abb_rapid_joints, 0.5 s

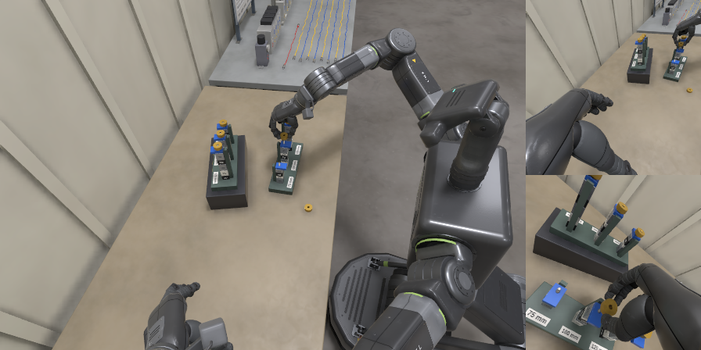R joints 133 40 -106 105 -94 68 -123, 539 -130 171, 0 -1 -100, 99 17 0, 18, tips 15 29 124, 24 63 125, 6 62 125, -10 42 56, -22 42 51. L joints 133 63 -76 45 116 -115 -17, 436 484 334, -22 -37 -90, -87 50 0, 96, tips 15 12 123, 21 -106 124, 4 -106 125, -13 -107 122, -28 -104 102. Torso joints 190. Base. Camera 257 557 871, 31 -56 -77, -91 -40 -8
T_ROB_R: MoveAbsJ [132.6,40.1,-105.7,104.7,-94.3,68.4,-122.9], vmax, fine, tool0;
T_ROB_R: g_MoveTo 18.5;
T_ROB_R: Set_thumb [14.9,28.8,123.9];
T_ROB_R: Set_index [23.8,62.7,125.4];
T_ROB_R: Set_middle [5.8,61.8,124.8];
T_ROB_R: Set_ring [-9.9,41.9,56.1];
T_ROB_R: Set_little [-21.8,42.0,51.0];
T_ROB_L: MoveAbsJ [133.0,62.6,-76.2,45.0,115.7,-115.5,-17.3], vmax, fine, tool0;
T_ROB_L: g_MoveTo 96.0;
T_ROB_L: Set_thumb [15.0,12.0,123.1];
T_ROB_L: Set_index [21.1,-105.7,124.2];
T_ROB_L: Set_middle [4.0,-106.2,125.3];
T_ROB_L: Set_ring [-12.6,-106.9,121.5];
T_ROB_L: Set_little [-28.2,-104.4,102.2];
Set_torso [190.4];
Set_base [0.0,0.0,0.0];

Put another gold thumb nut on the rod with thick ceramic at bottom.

T_ROB_R: MoveAbsJ [131.4,40.5,-106.3,105.7,-96.0,67.4,-121.9], vmax, fine, tool0;
T_ROB_R: g_MoveTo 4.0;
T_ROB_R: Set_thumb [15.8,41.7,120.9];
T_ROB_R: Set_index [22.4,54.3,122.7];
T_ROB_R: Set_middle [5.4,55.8,123.0];
T_ROB_R: Set_ring [-10.4,41.3,56.7];
T_ROB_R: Set_little [-21.1,41.2,51.6];
Set_base [0.1,-0.1,0.0];
